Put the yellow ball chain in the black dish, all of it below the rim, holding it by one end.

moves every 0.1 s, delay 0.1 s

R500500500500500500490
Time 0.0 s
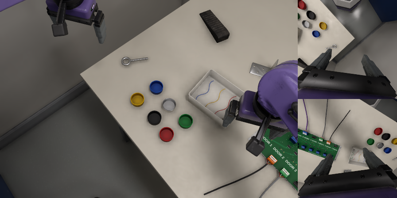C568 R556668299500600500404500527094e571591220 L458662358500600500404500527094e414582291

R499502503500501500500
R499505508499503500490
R498511519498507501500
R497517532497512501490
R494525544496516502500
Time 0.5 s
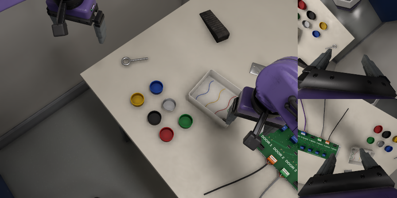C568 R555671304499600498406500533064e569590226 L458662357500600500404500527094e414582291

R493530553495519502490e477512564
R492533558496520502500e474521567
R491535558496520503490e473530565
R491537555497519503500e472535559
R492538549498516502490e474539551
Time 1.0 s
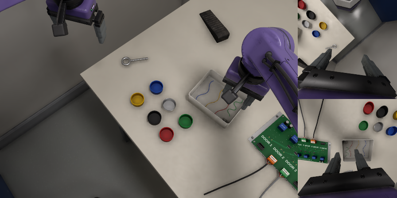C568 R552684325495599491418501557044e558598252 L458662358500600500404500527094e414582291

R494534539499511502500
R496527528500507501490
R498518517
R499511509501502500490
hold
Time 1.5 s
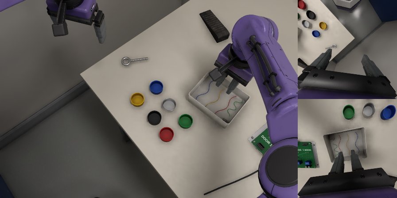C568 R551694336492599490424500565014e552609263 L458662358500600500404500527094e414582291

R500503501
hold
hold
R500501500
hold
hold
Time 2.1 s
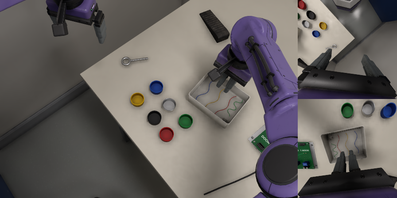C568 R551695337492599491424500565014e552610263 L458662358500600500404500527094e414582291

hold
R501504501
R501509502
R502518503
R502524504
R503528504
R502528503
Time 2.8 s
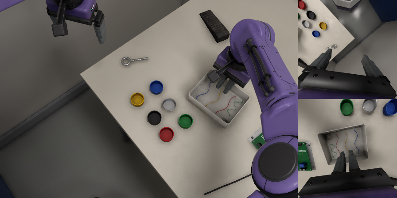C568 R551701338492599491424500565014e551615266 L458662358500600500404500527094e414582291

R501525502500500500500
R501520501
R501513500
R500508500
hold
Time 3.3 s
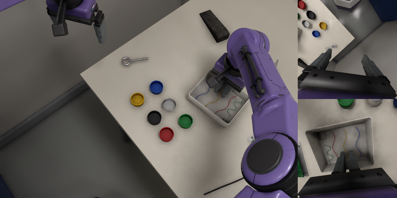C568 R552709338492599490424500565014e550619267 L458662358500600500404500527094e414582291

hold
hold
R500501500
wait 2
R500501500500500500492
hold
